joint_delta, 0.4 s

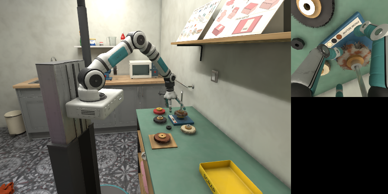R joints -49 49 87 -5 39 39, 483 460 935, 10 2 -99, 97 24 11, 134, tips 0 -3 143, 51 -16 147, 66 90 134, -65 89 134, -51 -17 146. Torso joints 784. Base. Camera 493 -767 1413, -17 94 -30, 98 18 0

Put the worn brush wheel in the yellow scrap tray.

R509553452501494491500t500501500i501500501m500500500r500499501l500500500 B500500500
